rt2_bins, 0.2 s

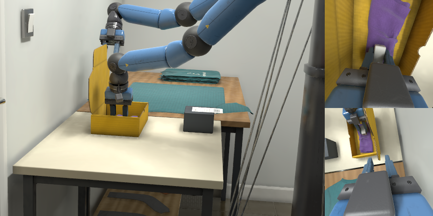R 667 -296 230, 0 58 -82, 100 -1 0, 36. L 581 -70 36, 0 -25 -97, -100 0 0, 32. Base. Camera 261 1841 510, 8 -97 -21, -99 -9 4

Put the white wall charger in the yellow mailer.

0 128 128 128 128 128 128 158 128 128 128 128 128 128 124 128 128 128
